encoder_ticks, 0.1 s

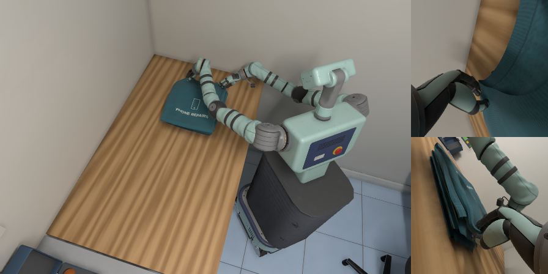R joints 72 -1 -21 49 88 -64 -45, 613 166 850, 20 40 -89, 5 91 42, 5, tips 14 35 101, 18 51 104, 3 55 104. L joints 73 34 -25 46 48 -77 -6, 750 341 851, 10 58 -81, -87 45 21, 17, tips 13 -27 103, 18 -56 104, 3 -58 105. Torso joints 177. Base. Camera -392 765 2061, 50 -25 -83, -38 -92 5
2864,2038,1808,2607,3045,1317,1532,5,14,35,101,18,51,104,3,55,104,2874,2436,1768,2575,2597,1177,1984,17,13,-27,103,18,-56,104,3,-58,105,177,0,0,2048

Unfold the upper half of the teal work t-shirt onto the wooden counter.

2867,2037,1810,2600,3046,1318,1528,6,14,33,102,18,49,104,3,54,105,2882,2431,1766,2560,2594,1184,1980,11,13,-31,102,18,-52,103,3,-55,104,177,0,0,2048
